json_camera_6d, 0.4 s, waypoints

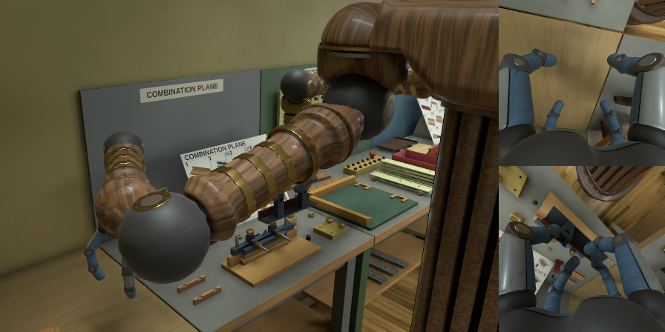R 117 61 1227, -1 94 34, -75 22 -62, 110, tips 0 -63 179, 19 0 167, 0 67 179, -19 0 167. L -257 235 1000, -1 94 33, 99 -4 13, 129, tips 0 74 179, 74 0 178, 0 -74 179, -74 0 179. Base. Camera 728, 1 -94 -33
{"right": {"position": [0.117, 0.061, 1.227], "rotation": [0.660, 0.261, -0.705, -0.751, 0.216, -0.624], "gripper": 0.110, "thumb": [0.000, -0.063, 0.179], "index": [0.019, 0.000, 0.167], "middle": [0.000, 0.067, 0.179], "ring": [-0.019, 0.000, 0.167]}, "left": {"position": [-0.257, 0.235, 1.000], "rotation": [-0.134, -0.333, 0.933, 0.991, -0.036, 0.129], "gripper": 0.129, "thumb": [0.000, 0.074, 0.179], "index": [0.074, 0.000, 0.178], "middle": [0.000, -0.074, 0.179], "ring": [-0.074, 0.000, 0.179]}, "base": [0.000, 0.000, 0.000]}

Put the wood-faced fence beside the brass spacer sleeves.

{"right": {"position": [0.112, 0.210, 1.280], "rotation": [0.677, 0.261, -0.688, -0.736, 0.217, -0.641], "gripper": 0.094, "thumb": [0.000, -0.027, 0.168], "index": [0.019, 0.000, 0.167], "middle": [-0.001, 0.015, 0.161], "ring": [-0.020, 0.000, 0.167]}, "left": {"position": [-0.257, 0.235, 1.001], "rotation": [-0.133, -0.333, 0.934, 0.991, -0.036, 0.129], "gripper": 0.130, "thumb": [0.000, 0.074, 0.179], "index": [0.074, 0.000, 0.178], "middle": [0.000, -0.075, 0.179], "ring": [-0.075, 0.000, 0.179]}, "base": [0.000, 0.000, 0.000]}
